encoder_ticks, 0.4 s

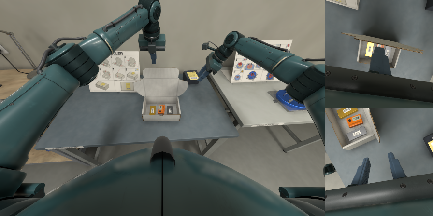R joints 85 33 -83 54 105 -75 -63, 636 -212 248, 14 41 -90, 98 -18 7, 40. L joints 90 2 -68 45 65 -94 40, 645 44 334, 25 0 -97, 1 -100 0, 0. Torso joints 478. Base. Head 0 50. Camera 106 1 601, 64 0 -77, 0 -100 0
3018,2428,1100,2662,3241,1195,1333,40,3075,2067,1270,2557,2786,979,2504,0,478,0,0,2048,2048,2616

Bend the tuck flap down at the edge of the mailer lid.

2985,2347,1131,2584,3246,1204,1185,40,3074,2069,1270,2562,2785,979,2506,0,478,0,0,2048,2048,2616
